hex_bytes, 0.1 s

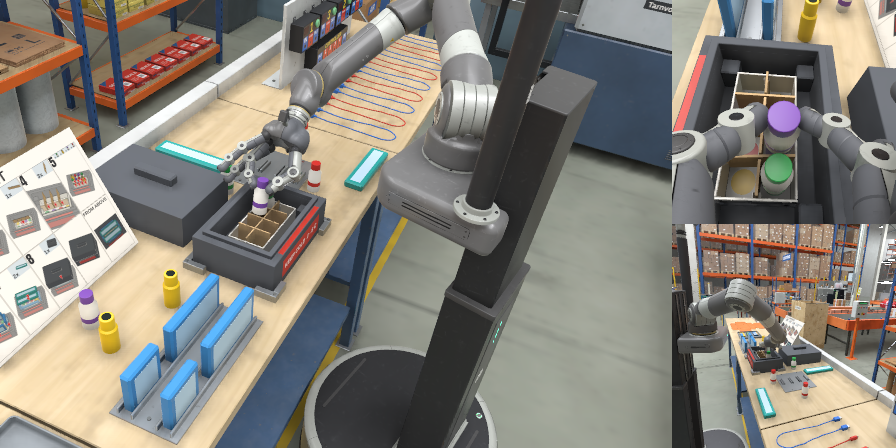R -77 810 1167, -34 54 -77, -92 -3 38, 20, tips 0 -24 175, 30 95 176, 0 19 177, -30 95 176. Base. Camera 965, 7 61 79, 99 -12 0

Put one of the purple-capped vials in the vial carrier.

7EC80080E8027EC803F7D800800800800800800800800800800800800800800800
